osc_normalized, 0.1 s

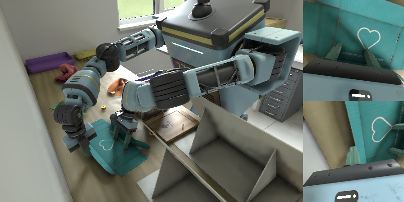R 588 -70 838, -12 -2 -99, -98 -12 12, 0. L 444 -76 816, 40 5 -91, 13 -99 0, 70. Base. Camera 671 549 1434, -46 -71 -54, -83 56 -4

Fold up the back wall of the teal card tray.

[-0.037, -0.009, 0.012, -0.005, 0.037, 0.001, 1.00, 0.000, 0.000, 0.000, 0.000, 0.000, 0.000, -0.28, 0.000, 0.000, 0.000]
